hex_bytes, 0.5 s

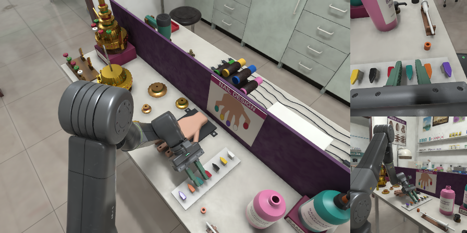R 69 747 286, 51 60 -62, -77 0 -63, 27. Base. Camera 792, -2 80 60, 100 3 0

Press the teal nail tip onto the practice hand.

7F0809809800800800FFF800800800
